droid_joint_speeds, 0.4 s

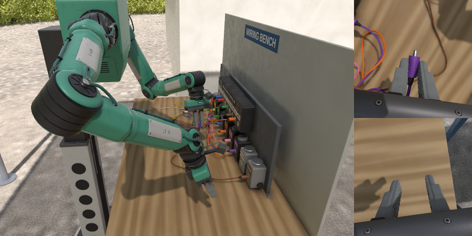R joints 18 82 -61 117 33 -41 59, 430 -454 174, 42 0 -91, 0 -100 0, 36. L joints 21 5 -49 105 25 -102 -16, 447 -55 207, 7 -21 -98, -95 -30 0, 14. Torso joints 904. Base. Camera 280 -1105 755, 6 90 -44, 100 -7 -2

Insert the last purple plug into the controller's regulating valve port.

[0.00, 0.00, 0.00, 0.00, 0.00, 0.00, 0.00, 0.67, -0.15, -0.18, 0.20, 0.06, -0.53, 0.06, 0.89, 1.00, 0.000, 0.000, 0.000, 0.000]
